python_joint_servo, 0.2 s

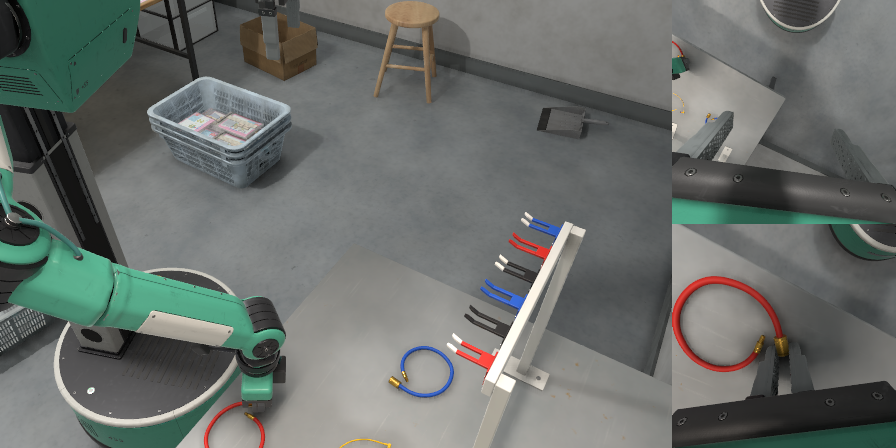R joints 76 51 -123 83 -94 51 -160, 537 -413 813, -8 -3 -100, -28 96 -1, 13. L joints 107 17 -87 100 -72 95 -96, 501 -18 1296, 0 0 -100, 0 100 0, 110. Torso joints 793. Camera 782 -874 1713, -16 71 -69, 98 22 -1
right.servo_j([1.333, 0.888, -2.140, 1.453, -1.639, 0.891, -2.793])
right.gripper.move(0.013)
left.servo_j([1.874, 0.296, -1.522, 1.749, -1.263, 1.652, -1.668])
left.gripper.move(0.110)
torso.move(0.793)

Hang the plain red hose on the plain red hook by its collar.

right.servo_j([1.338, 0.891, -2.142, 1.458, -1.644, 0.897, -2.780])
right.gripper.move(0.000)
